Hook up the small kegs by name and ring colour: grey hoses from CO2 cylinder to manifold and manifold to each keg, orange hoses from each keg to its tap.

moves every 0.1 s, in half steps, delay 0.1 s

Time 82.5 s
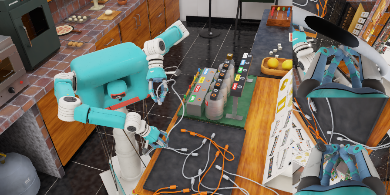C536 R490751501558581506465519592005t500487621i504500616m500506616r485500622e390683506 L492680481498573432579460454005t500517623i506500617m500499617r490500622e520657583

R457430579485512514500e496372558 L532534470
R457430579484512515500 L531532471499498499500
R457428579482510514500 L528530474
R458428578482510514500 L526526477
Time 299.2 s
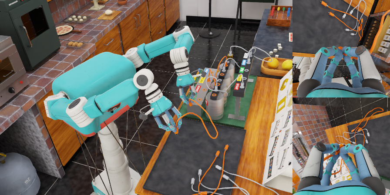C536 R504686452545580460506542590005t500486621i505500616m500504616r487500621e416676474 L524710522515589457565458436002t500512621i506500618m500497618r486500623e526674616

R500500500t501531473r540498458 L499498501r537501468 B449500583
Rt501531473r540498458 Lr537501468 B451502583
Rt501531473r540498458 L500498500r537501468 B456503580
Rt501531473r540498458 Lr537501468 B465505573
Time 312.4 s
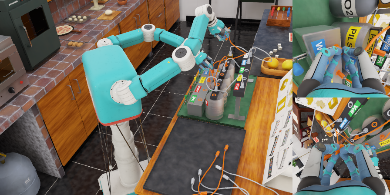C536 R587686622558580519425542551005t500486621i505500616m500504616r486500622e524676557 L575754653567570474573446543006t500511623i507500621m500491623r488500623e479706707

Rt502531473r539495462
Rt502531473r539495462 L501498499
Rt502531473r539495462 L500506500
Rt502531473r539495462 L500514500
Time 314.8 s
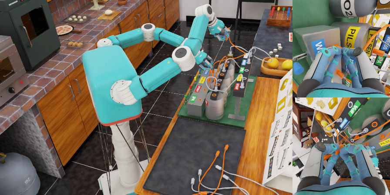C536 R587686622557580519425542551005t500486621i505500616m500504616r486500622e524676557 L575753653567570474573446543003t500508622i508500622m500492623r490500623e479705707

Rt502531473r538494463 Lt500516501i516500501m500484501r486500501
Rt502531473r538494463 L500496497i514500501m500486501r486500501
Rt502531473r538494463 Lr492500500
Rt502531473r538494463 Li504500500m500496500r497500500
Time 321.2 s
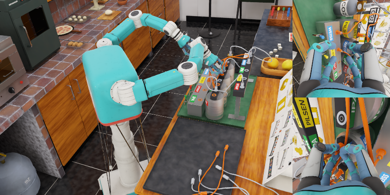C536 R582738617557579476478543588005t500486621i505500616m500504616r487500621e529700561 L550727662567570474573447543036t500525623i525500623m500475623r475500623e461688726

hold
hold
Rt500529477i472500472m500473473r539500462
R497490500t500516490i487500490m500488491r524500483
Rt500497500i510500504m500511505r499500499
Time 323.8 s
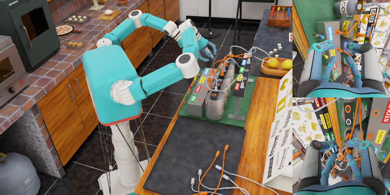C536 R567707608558581490483524596036t500475623i524500623m500525624r475500623e528682543 L550727662567570474573447543036t500525623i525500623m500475623r475500623e461688726

R505520386541514505500
R505522386540514506500
R505524386539514508500
R503522388540516509500e428522367
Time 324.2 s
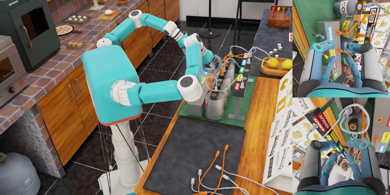C536 R568713583556582511492492599036t500475623i524500623m500525624r475500623e525690510 L550727662567570474573447543036t500525623i525500623m500475623r475500623e461688726

R500522388540518512500e413510378
R499520387539520516500e404500394
R499528390538520518500
R499542395535520518500
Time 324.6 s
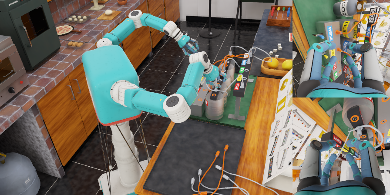C536 R568719556550581531510459591036t500475623i524500623m500525624r475500623e501693478 L550727662567570474573446543036t500525623i525500623m500475623r475500623e461688726

R498550400534522519500
R495552400534524522500
R494552398533526526500
R491552399533528529500
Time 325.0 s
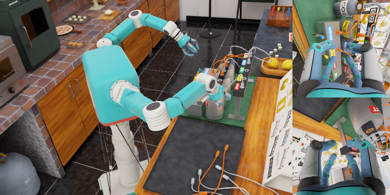C536 R568731534544579543533441574036t500475623i524500623m500525624r475500623e483687470 L550727662567570474573447543036t500525623i525500623m500475623r475500623e461688726

R489556404530530532500
R487560409527532532500
R485564414526532534500
R481568419522534536500
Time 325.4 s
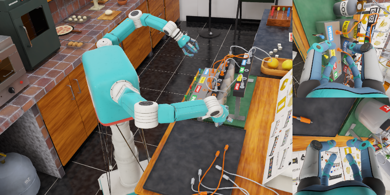C536 R566742516538577551558437552036t500475623i524500623m500525624r475500623e478684469 L550727662567570474573447543036t500525623i525500623m500475623r475500623e461688726

R482570430519536536500
R481570443516536533500
R488564465511528526500
R498556493507516517500
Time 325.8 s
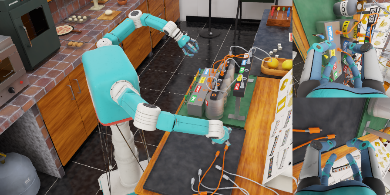C536 R562758500531578554583450524036t500475623i524500623m500525624r475500623e479687468 L550727662567570474573446543036t500525623i525500623m500475623r475500623e461688726

R503540505503508508500
R502516504
R499500501
hold
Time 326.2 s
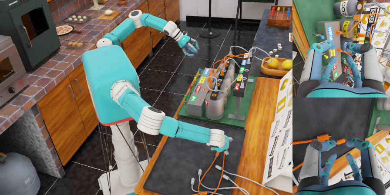C536 R562767499529579554589456515036t500475623i524500623m500525624r475500623e482692468 L550727662567570474573447543036t500525623i525500623m500475623r475500623e461688726

hold
R514510515499502499500
R529522528497502500500
R535532533499502501500
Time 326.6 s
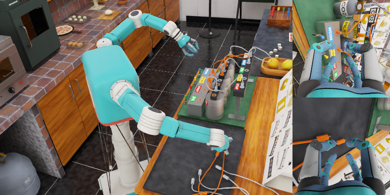C536 R564769501530579553589456515036t500475623i524500623m500525624r475500623e485695469 L550727662567570474573446543036t500525623i525500623m500475623r475500623e461688726

R532534531499502501500
R517528517
R503518505e512508505
R499508499
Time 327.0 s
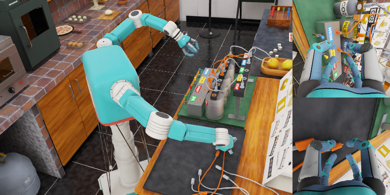C536 R570775506529580552589458514036t500475623i524500623m500525624r475500623e490701470 L550727662567570474573447543036t500525623i525500623m500475623r475500623e461688726

hold
hold
R500504500t500504500i496500500m500495500r505500500
R500506500t500511500i488500500m500487500r513500500
R497508500t500511501i488500500m500487500
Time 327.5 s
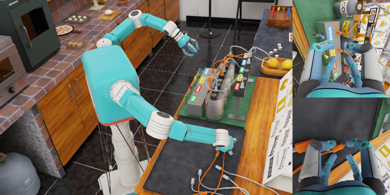C536 R570776506530580552589457514032t500478623i523500623m500523624r477500623e491701470 L550727662567570474573446543036t500525623i525500623m500475623r475500623e461688726

R497508500t500505500i494500499m500494499r505500499
Rt500512492i481500488m500480487r521500487
Rt500525480i467500470m500467469r537500468
Rt500531472i463500459m500463458r543500454
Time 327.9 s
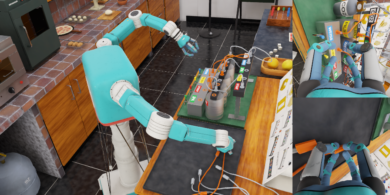C536 R570777506530580552589457514009t500485622i507500619m500507619r485500623e491701470 L550727662567570474573446543036t500525623i525500623m500475623r475500623e461688726

Rt500531472i469500466m500469467
Rt500530473i471500470r541500456
Rt500529474i471500471m500470470
hold
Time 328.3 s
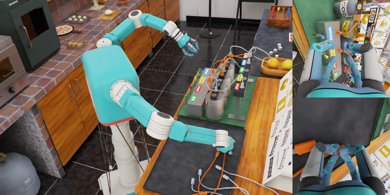C536 R570777506530580552589457514005t500486621i505500615m500505615r486500622e491701470 L550727662567570474573446543036t500525623i525500623m500475623r475500623e461688726

hold
hold
hold
R491478495
R485450490
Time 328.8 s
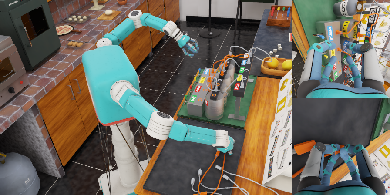C536 R570777506530580552589457514005t500486621i505500615m500505615r486500622e491701470 L550727662567570474573446543036t500525623i525500623m500475623r475500623e461688726

R479420487t500527478i473500474m500472473r540500460
R475402483t500523484i478500482m500476481r535500470
R472392480t500521486i480500485m500479484r533500473
R472388480
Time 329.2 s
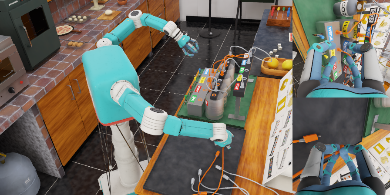C536 R565759503530580552589457514005t500486621i504500615m500505616r485500622e481689469 L550727662567570474573446543036t500525623i525500623m500475623r475500623e461688726

R473386482m500479483
R477390487500498497500
R491410513495486488500
R506434545489472479500
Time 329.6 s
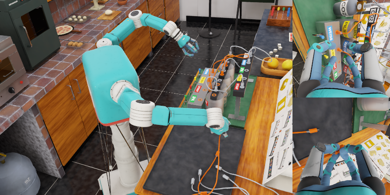C536 R560738500531580552589456515006t500486621i505500616m500505616r485500622e474681469 L550727662567570474573446543036t500525623i525500623m500475623r475500623e461688726

R518462567484464473500
R524482578484460467500
R523490582482460466500
R518492583480462466500
